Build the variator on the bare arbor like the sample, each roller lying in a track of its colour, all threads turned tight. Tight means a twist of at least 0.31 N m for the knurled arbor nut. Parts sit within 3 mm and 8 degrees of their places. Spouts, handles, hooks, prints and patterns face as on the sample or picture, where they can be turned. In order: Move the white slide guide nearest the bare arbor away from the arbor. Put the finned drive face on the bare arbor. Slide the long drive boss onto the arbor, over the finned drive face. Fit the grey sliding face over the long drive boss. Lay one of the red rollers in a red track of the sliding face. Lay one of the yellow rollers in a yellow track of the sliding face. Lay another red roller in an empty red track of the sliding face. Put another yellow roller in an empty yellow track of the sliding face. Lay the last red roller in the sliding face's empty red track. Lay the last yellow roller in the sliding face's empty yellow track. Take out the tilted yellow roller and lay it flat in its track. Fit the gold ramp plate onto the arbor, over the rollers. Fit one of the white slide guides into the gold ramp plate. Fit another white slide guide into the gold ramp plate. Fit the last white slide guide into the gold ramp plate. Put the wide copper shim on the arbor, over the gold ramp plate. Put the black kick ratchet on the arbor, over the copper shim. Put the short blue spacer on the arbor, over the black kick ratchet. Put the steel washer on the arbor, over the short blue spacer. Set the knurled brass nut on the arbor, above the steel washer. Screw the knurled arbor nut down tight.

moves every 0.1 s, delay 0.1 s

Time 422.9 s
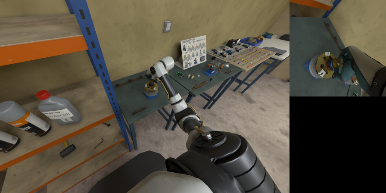C548 R513618399515598515429500571016t516525606i517568608m507545563r490541557l478541551e549612314 E469546

R500499497495554511500
R499499497498555510500r500502499
R499499497499555510500
R498499497501554509500
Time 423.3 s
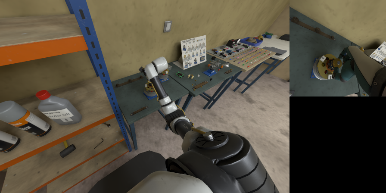C548 R513618398504600501492500600016t517525607i517568608m507545563r490542556l478541551e536615312 E469546

R498499497502554509500
R498499497504552508500
R498499498505548507500
R497499498505539505500
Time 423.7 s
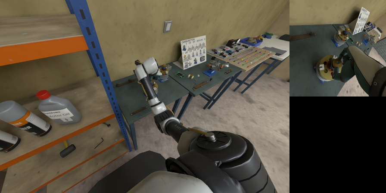C548 R513618398493600505557500582016t516525607i517568608m507545563r490543556l478541551e523615312 E469546

R497499499503527503500
R498499499502515501500
hold
hold
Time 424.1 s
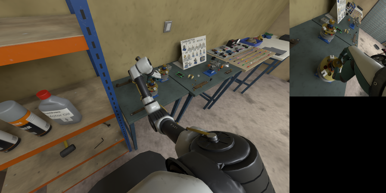C548 R512618398492599513585500553017t516525607i517568608m507545563r490543556l478541551e516613313 E469546

hold
R498498500500500501500t502507498i501492497
R498498500501499501500t500502500i500498500
R498498500499494500500t500498500i500501500
R499499499497486498500t500496500i500504500
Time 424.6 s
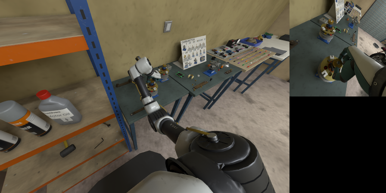C548 R512618398491599515585500553017t516525607i517568608m507545563r490543556l478541551e516613313 E469546

R500499499495472496500t500496500
R500499499494459494500
R501497500494449492500t500500499i500501500m500499504r500498504l500500502
R500497500495444491500m500499506l500499503
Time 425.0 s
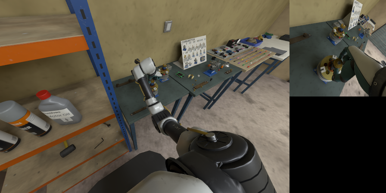C548 R512619398493600504558500582023t516520607i517572608m507545563r490543556l478541551e521615312 E469546

R499497500497441490500m500500506r500498507l501498506
R499498499499441490500m500500506r500500504l500499504
R499498499502441490500m500500505r500500504
R499498499504441489500m500499504r500500502l500500502
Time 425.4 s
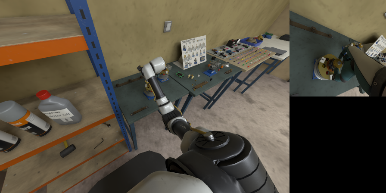C548 R513619398506600500486501599022t516521606i517572608m507544571r490541562l478540556e535615313 E469546

R498498499508441488500r500500502
R498498499512441487500t501500501r500500502
R498498498516440488500l501500502
R499498498518441491500r500499501
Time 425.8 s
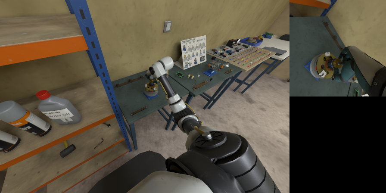C548 R512618399517596521421500561022t516521606i517572608m507543574r490541565l478540558e549612314 E469546

R500498498519443495500r500499501
R501499498519447498500m500500501
R501499498518450502500
R500498498517450504500
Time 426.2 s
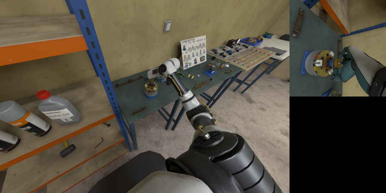C548 R511618400497587550400501493022t517521607i517572608m507543574r490540566l479540559e565605313 E469546

R500498499516450507500
R501498499515450509500
R500498499513455511500
R499498499509465509500
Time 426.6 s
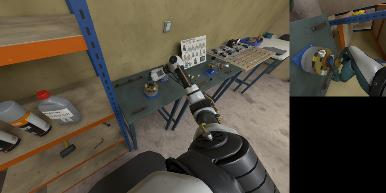C548 R510618400456574551425501434022t517521607i517572608m507543574r490540566l479540559e567598318 E469546

R498498498505478506500
hold
R500498497501497501500
R500498498
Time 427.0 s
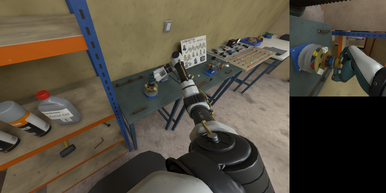C548 R509617399438567542444500417022t517521607i517572608m507543574r490540566l479540559e560594324 E469546

hold
Rt500504500i500496500
R499498499499500499500t500505500i500495500
R500498498499500498500i500495500
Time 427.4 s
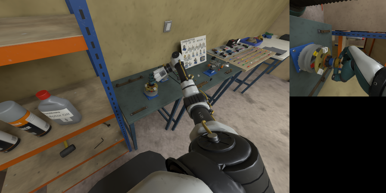C548 R509617399438567542444501417019t517523607i517570608m507543574r490540566l479540559e559594324 E469546

R500498498t500500499i500499499
Rt500504498i501495498m500500498r500500498l500500499
Rt501508497i502491496m500500497r500500497l500500497
Rt501511496i502489495m500500497
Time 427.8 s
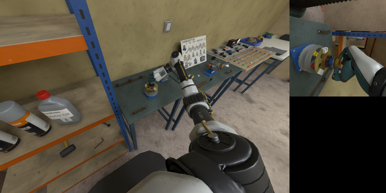C548 R509617399439568541445501417017t517524606i517568608m507543573r490540565l479540559e559594324 E469546

R500498498500505499500m500500497r500500497
R500498498499511498500t501511496i501489496m500500497r500500497l501501498
R501498498496523495500t501511497m500500497l501501498
R500498498492534492500m500500497r500500497l501501498
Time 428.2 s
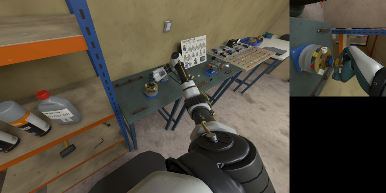C548 R510618400444569545438501422016t517525606i517568607m507543570r490540561l479540556e561595322 E469546

R500498498488543491500i502489496m500500497l500500498
R499498499486547492500m500500497r500501497l500500498
R499498499484549494500
R499498500483550497500m500500497r500501498l500500498
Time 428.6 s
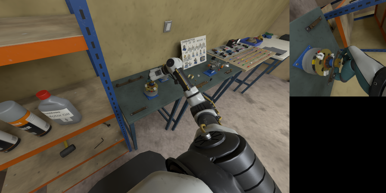C548 R511618400481582554406501465016t516525607i517568608m507543566r490541558l479541553e569600316 E469546

R499498500482553499500
R500498500482553502500
R500498499482554505500m500501499r499501499l500501499
R501498499484555508500
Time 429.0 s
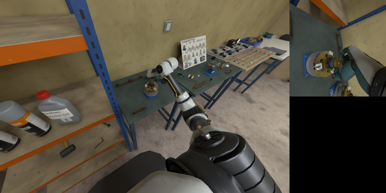C548 R512618400511593535405500531016t516525607i517568607m507543563r491541557l479541552e560608313 E469546

R500498498486554510500
R500498498488554512500
R500498498491554512500
R500498497495555511500
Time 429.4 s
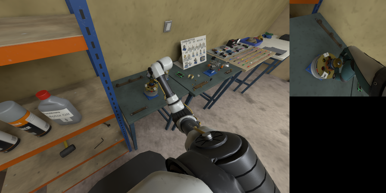C548 R513619399512599508447500585016t515525607i517567607m507544563r490542556l478542551e547613313 E469546

R500498497497555510500
R499498497499555509500t504511496m500501500r500501499
R499498497501555509500
R498498497503555509500
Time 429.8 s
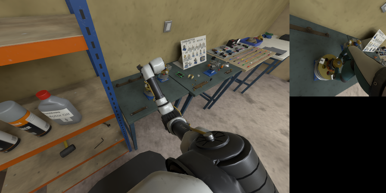C548 R513619398500600499515501599016t514525607i518567607m507545563r490542556l478542551e534616312 E469546

R498498497504552508500
R498498498505549507500
R499499497505541505500
R500499497504530503500t507511495
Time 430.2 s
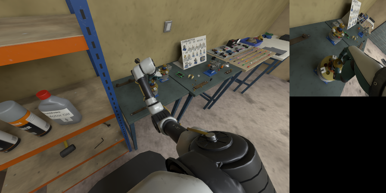C548 R512619398491599509572500570017t513525607i518568608m507545563r490543556l478542551e521614312 E469546

R500499497502518502500
hold
hold
hold
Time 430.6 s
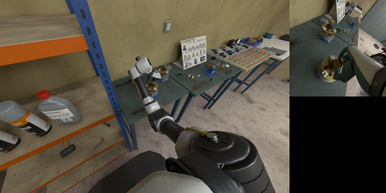C548 R512619398491599514584500554017t514525607i518568608m507545563r490543556l478542551e516613312 E469546

R500499498500502501500t504506498i500494498
R500499498501502501500t499500500i500499500
Rt500498500i500502500
R499498499t499495500i500504500
R499493499t499490502i499511501m500499503r500499502l500499501
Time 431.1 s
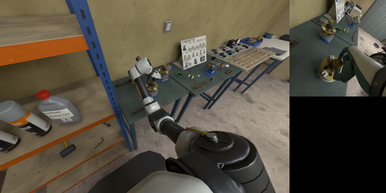C548 R512619398491598515585500552018t513524607i518569608m507545563r490543556l478542551e516613312 E469546

R499488499t501489502i498511501m500499506r500497503l501497503
R500485498t502494501i498507501r500498506l501498505
R500485498t502499500m500500506r500499504
Ri499499500m500500505r500500503l500500502
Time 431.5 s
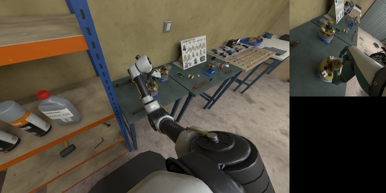C548 R512616398491599514585500552034t514513609i517580609m507544568r490540559l479539554e515612313 E469546

Rm500499505r500500502l500500502
R500498499r500500502
Rr500500502
Rr500500502l501500502
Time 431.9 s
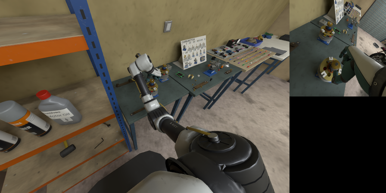C548 R512614398491599514585500552032t515514609i516579609m507543574r490540563l478539557e515611314 E469546

Rt501500501i500501502m499500501
Rt502496507i501507509m499501512
Rt504487514i502517515m498515535r500500501
Rt499479513i504522512m499537546
Rt498480507i507517505m501558537r500500501l500500501
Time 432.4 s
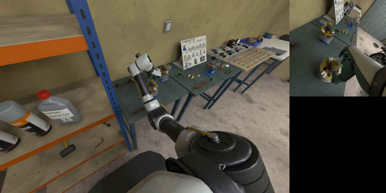C548 R512614398491599514585500552042t517509616i516588619m506544589r490540565l479539559e515611314 E469546

Rt500487502m502543518
Rt499495500i504503500m502530503
Rt499497500m500513499
hold
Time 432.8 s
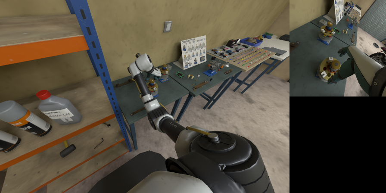C548 R512614398491599514585500552096t517489623i523605624m506599626r490540566l479539560e515611314 E469546

R499498498500497500500t499513501i500485501m500488500
R499498498500491500500t500515501i500488501m500488500
R500498499500481500500i500488500m500488500
R501498499500469499500i500489500m500488500
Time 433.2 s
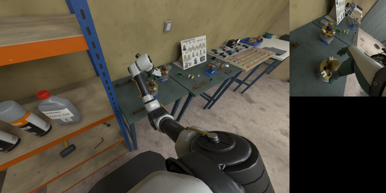C548 R512614398490599514583501556083t515497624i523594626m506595625r490540566l479539560e516612314 E469546

R502498500499459499500t500502499i500488500m500488500
R501498500499453499500t500502498i500488500m500488500
R500497500499450499500t500510500i500489500m500488500
R499498500500449498500t500511500i500495500m500495500
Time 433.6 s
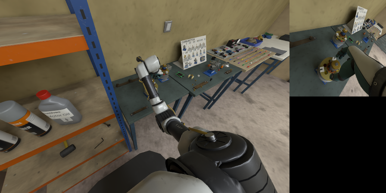C548 R513614398486599507548501588063t515504625i523581625m506582625r490540566l479539560e528615313 E469546

R499498499501449498500t500511500i500495500m500495500
R499498499501449499500t499500500i500499500m500499500
R499497499500449499500t500505499i500494499m500494499r500500499l500500499
R499497500500450499500t500504500i500499500m500499500r500500501l501500500
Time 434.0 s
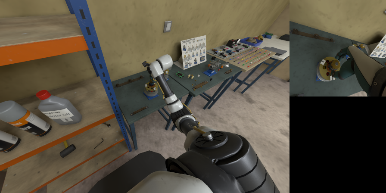C548 R512614398489599498483500599044t515515625i523574625m506575625r490540566l479539560e548612314 E469546

R498497500501449499500l501500500
R499498500502450500500t500505500i500499500m500499500r500500501
R499497499502450500500t500502500i500501500m500501500l499500500
R499498499502453500500
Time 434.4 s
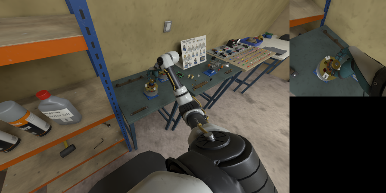C548 R512614398495600492426501567038t515519625i523573625m506573625r490540566l479539560e555603320 E469546

R498497498502460500500m500501500
R498498498501471500500l501500500
R499497498501483500500l501500500
hold
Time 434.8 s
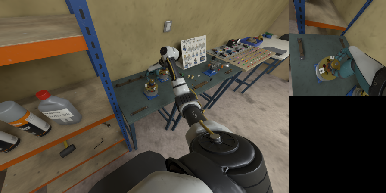C548 R512614398499600492402500521038t515521624i523573625m506574625r490540566l478539560e548595327 E469546

hold
R500498498500500500500
hold
Rt500505500i500495500m500495500
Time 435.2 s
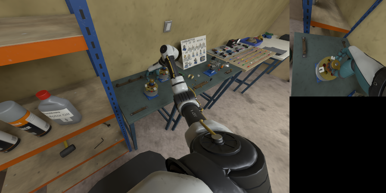C548 R512614398499600493401500515038t515521624i523573625m506573625r490540566l479539560e547594328 E469546

R500499498
R500499498501500500500t500505500i500495500m500495500
Rt499500500i500495500m500495500
Rt500499500i500495500m501500500
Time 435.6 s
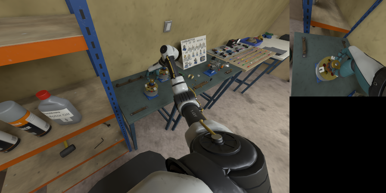C548 R512614398499600493401500514030t515524625i524569625m506569625r490540566l479539560e547594328 E469546

Rt500506499i500498500m500498499r500500499
R501499499500501499500t501518495i499494498m500493497r500500497l500501498
R501498498500506500500t502527492i499490497m499488496l501500497
R500498498500513500500t502520494i499491497m499491497r500500497l501500497
R500498498500525500500i499490497m499489496r500500497l501500497
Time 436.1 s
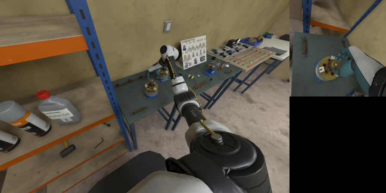C548 R512614398499600493401500517026t515526624i524567625m506568625r490540564l479539558e548595327 E469546

R500498499500535499500t503519494i498490497r500500497
R500498499500543499500t504521494i498489497m500489496r500500497l500500498
R501498499500546500500t508523493i497488497m500487496r500500497l500500498
R501499499500548500500t511526492i497487496m500486495l500500498
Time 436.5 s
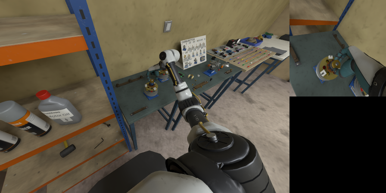C548 R512614398497600494416501554025t510528623i525566625m506568625r490540561l479539555e554601322 E469546

R500499498500548500500t513526491i497485495r500501497l500501498
R499498496500546500500t514525491i496484495
R497498495500544500500t516524491i496483494l500501499
R495498495500534500500t517523492i496482494m499492497r499501499l500501499
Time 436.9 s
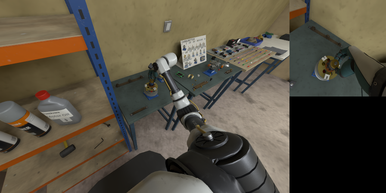C548 R513615398494600497462500592019t507531622i525568625m506563624r490541558l479540552e551609315 E469546

R494497495500523500500
R493497496499511500500t510520493i498486496r499501499l500501499
hold
hold
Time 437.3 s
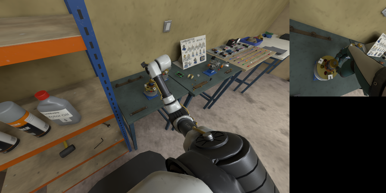C548 R513615398493600500496500600012t506536621i524568625m505558622r490542557l478541551e541613313 E469546

Rt512517494r500501499
hold
R493498497500499501500t512514495i498487496m501498498r500501500l500500501
R493498497500499502500t511502500i499495498m501505501r500500503l501498502
R493498497500499503500t509489503i499503500m501512503r500498509l500499504
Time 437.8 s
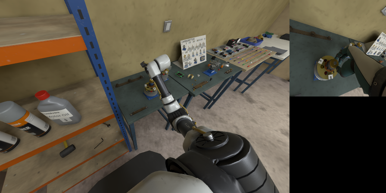C548 R513615398494600500497500600011t505537621i524568625m505559622r490542556l478542551e541613313 E469546

Rt508484503i499505500m501514503r500499506l500498505
R494498498499497501500t511485503i500505500m501512502r500499503l500499504
R497499499499492498500t509490501r500500502
R500499500499482498500t503497500i500501500m500501500l501500502
